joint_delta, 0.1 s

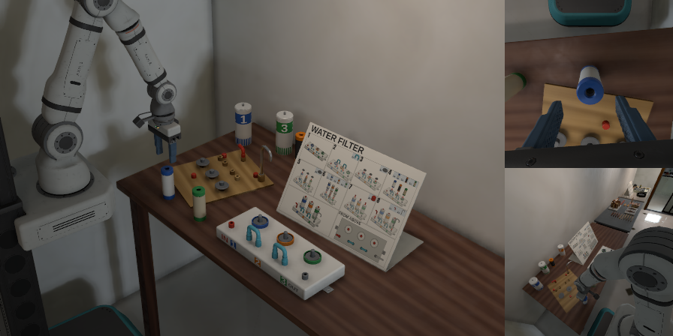R joints 1 18 140 0 22 -6, 393 -6 163, -1 0 -100, -9 100 0, 60. Torso joints 538. Base. Camera -562 -1768 1375, 50 68 -54, 81 -59 0

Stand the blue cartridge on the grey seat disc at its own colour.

R499523504497472504500
